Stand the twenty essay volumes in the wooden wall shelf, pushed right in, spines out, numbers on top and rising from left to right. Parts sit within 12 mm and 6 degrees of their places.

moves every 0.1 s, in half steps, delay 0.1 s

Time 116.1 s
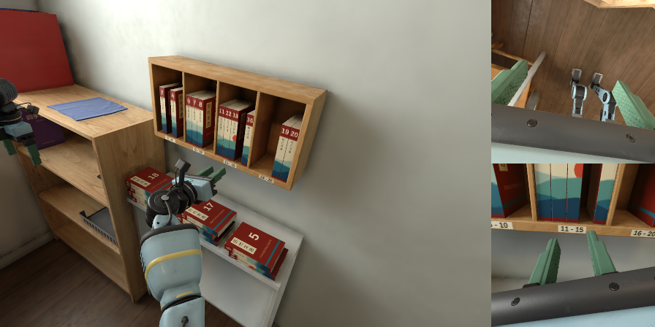C531 R489600392550500586581465453036e487612272 L328618413500600500593500463110e257581390

R502622426462498436500
R505622434464498438500
R508628441464500438500
R513630449464500438500
R520628460466500441500e495520493
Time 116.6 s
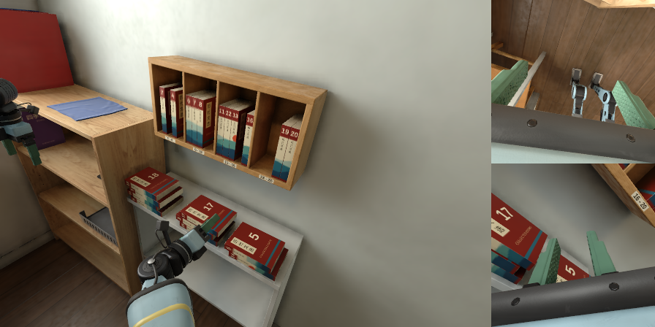C531 R489632372550500587544414475036e486610254 L328618413500600500593500463110e257581390

R522622473467500445500
R518594484476500458500
R512564490484500471500
R507530495492500487500
hold
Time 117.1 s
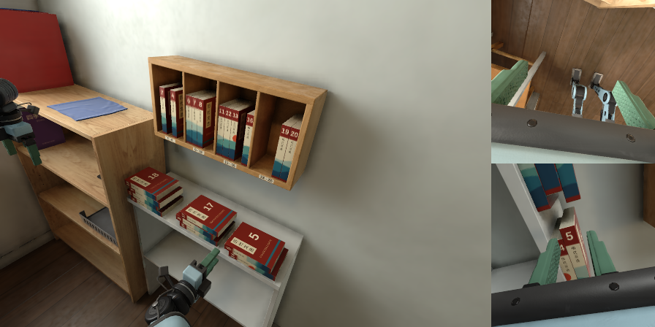C531 R494660365549500587502400499036e485617255 L328618414500600500593500463110e257581390

hold
R500498502500500500500
R501500504
R510500518
R517498535500502500500
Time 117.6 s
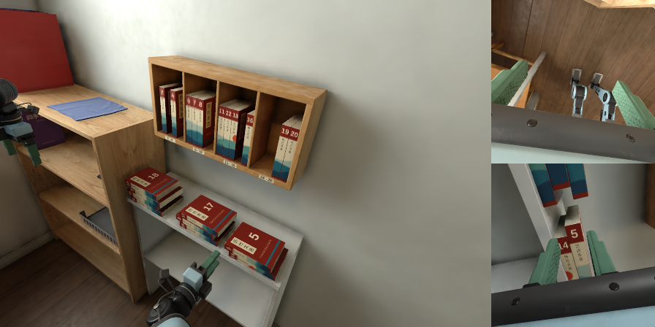C531 R495661366549501587500400501036e484618255 L328618413500600500593500463110e257581390

R524498548
R529500555
R529500551
R524500544e498510532
R516500529
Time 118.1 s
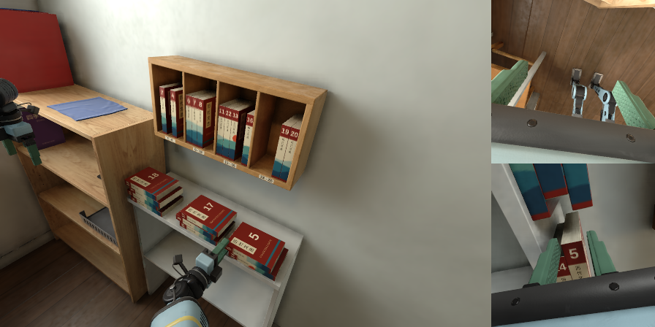C531 R501661378550501587500400501036e483623263 L328618414500600500593500463110e257581390

R510500516500500500464
R505500507
hold
hold
R500498500
hold
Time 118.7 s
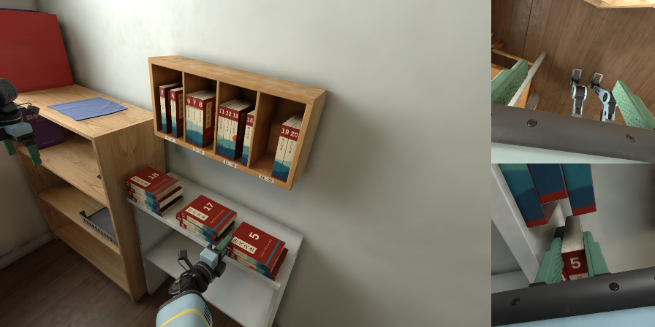C531 R503661382550501587500400501026e483624266 L328618414500600500593500463110e257581390

hold
R497488494
R490474488
R471452490
R450432497
R433410505504500501500
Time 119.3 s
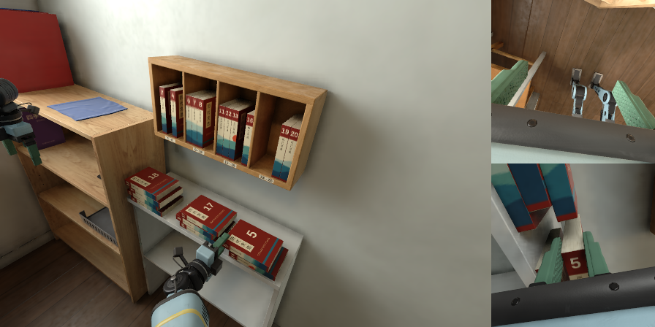C531 R499654380550502586502400501026e484621264 L328618414500600500593500463110e257581390

R424398510505500505500
R421390515510498512500e506484517
R422386521517498521500e506486531
R425386528522498529500
R427386532524498534500
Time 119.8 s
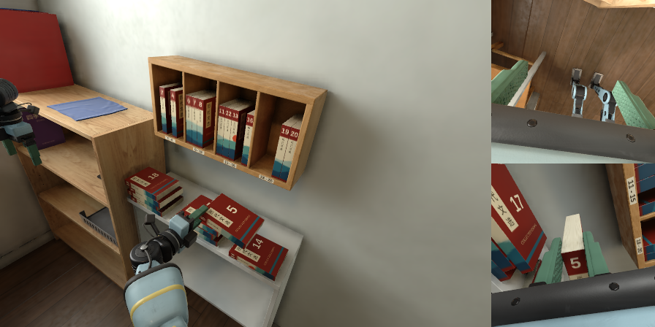C531 R479627383551502586517402492026e486616266 L328618414500600500593500463110e257581390

R427386534525500538500
R427386534529500540500
R429388534530498543500e479506594
R431386535532500547500e471500607
R432386537532500549500e460498616
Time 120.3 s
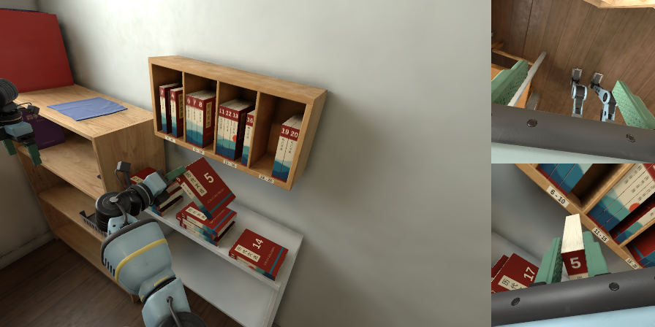C531 R460598393550502586554421470026e483619287 L328618414500600500593500463110e257581390

R434390541534500549500e449494618
R437386544535500551500e437486618
R439388546535500553500e427478615
R443392549535500553500e423468604
R447400549534500549500
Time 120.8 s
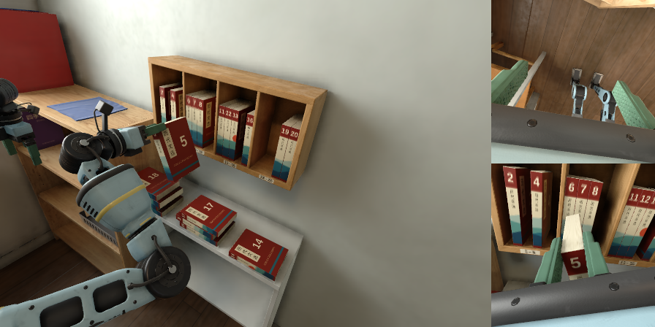C531 R443568404550502586583469453026e467616319 L328618414500600500593500463110e257581390

R460424537525500538500
R474452525517500525500
R490474511510500512500
hold
R500498500
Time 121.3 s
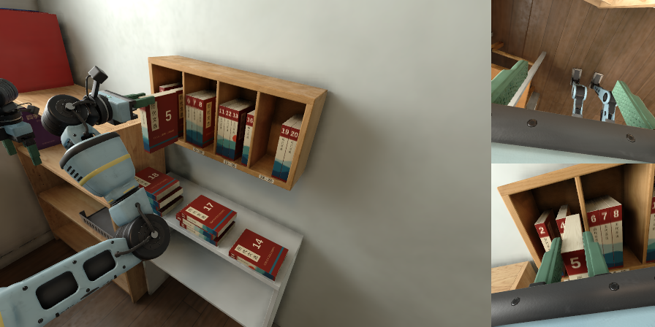C531 R436554412550502586586500450026e453609335 L328618414500600500593500463110e257581390

hold
hold
hold
R507498509
R514496518498500500500
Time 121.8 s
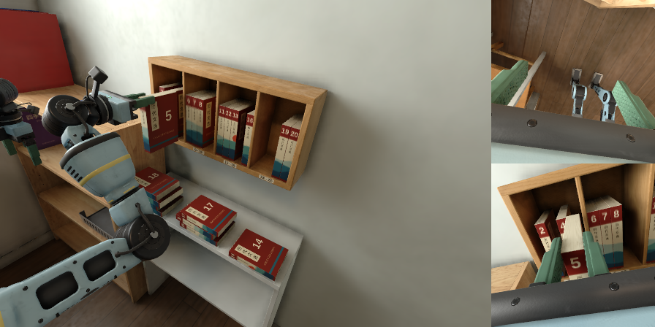C531 R436554412550501587587500450026e453609335 L328618414500600500593500463110e257581390

R518496529
R517496535
R524502544e502494500
R529502551
R536504558
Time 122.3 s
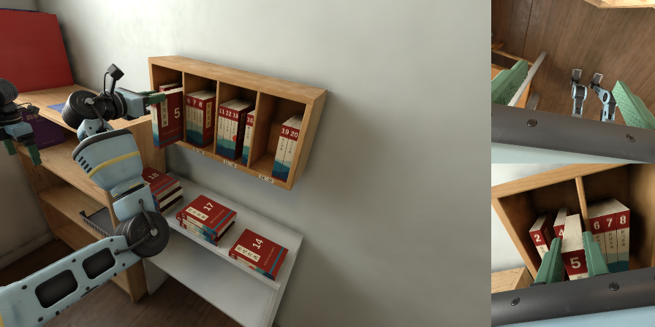C531 R442554422550503586587500450026e452607336 L328618414500600500593500463110e257581390

R538502560
R534500547
R524498530500500498500
R514502514
R505506505500500498514
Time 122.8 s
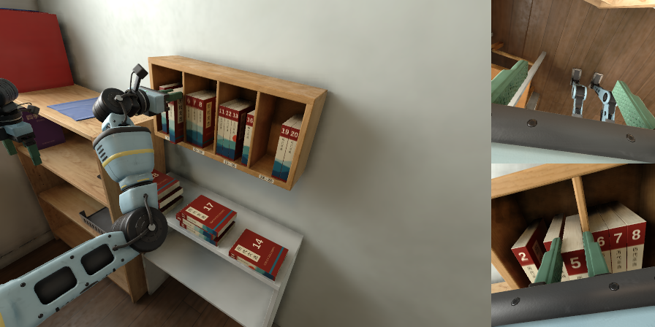C531 R450555434550503587587499450026e451605337 L328618414500600500593500463110e257581390

R502506502500500498510
R502504500
hold
R498504498
R487508480
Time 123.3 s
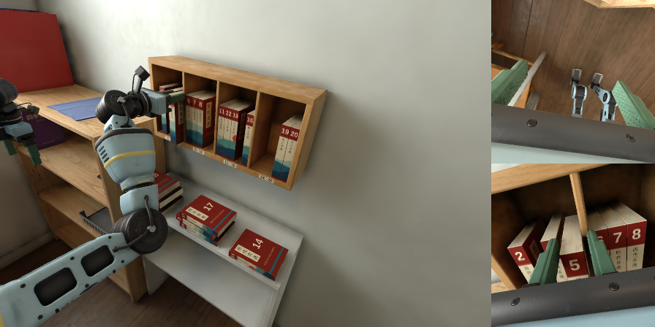C531 R450556435550502587587499450036e451606337 L328618414500600500593500463110e257581390

R475516464502502500500e510520489
R468530467504502501500e506530489
R464540483e497532494
R468540500
R478530513
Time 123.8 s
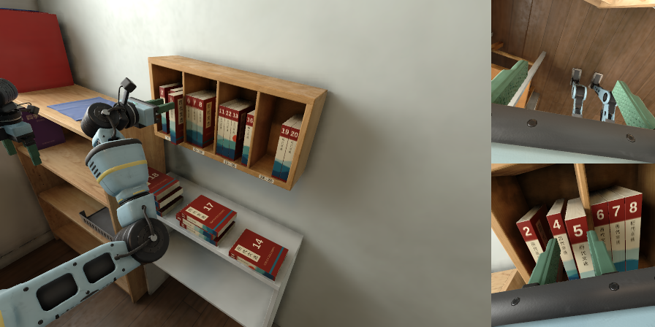C531 R443563428550501586586500450036e452612335 L328618413500600500593500463110e257581390

R498518526
R517504537
R522498542
R523500540
R518500531
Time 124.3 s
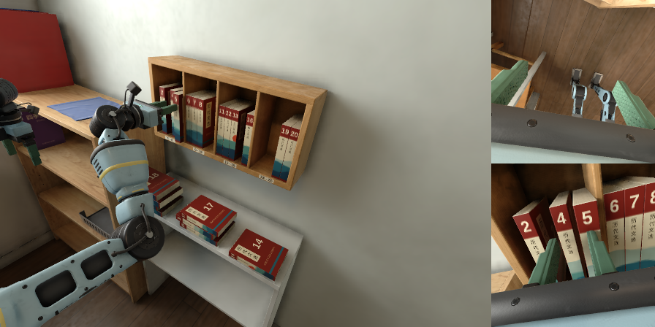C531 R444566437551501586586500449036e449613337 L328618413500600500593500463110e257581390

R513500520
hold
hold
hold
R495500489
R485504476e509510491
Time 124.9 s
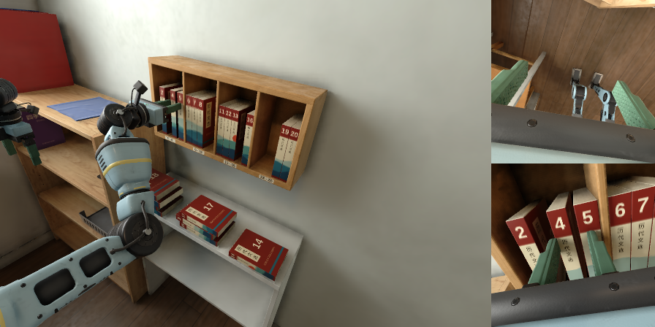C531 R446566440550501586586500450036e448611338 L328618413500600500593500463110e257581390

R465526465497500494500e510524487
R449552461492498485500e508538483
R433582460486498472500e507548479
R427596461480498459500e507546477
R422606465477496450500e505542478
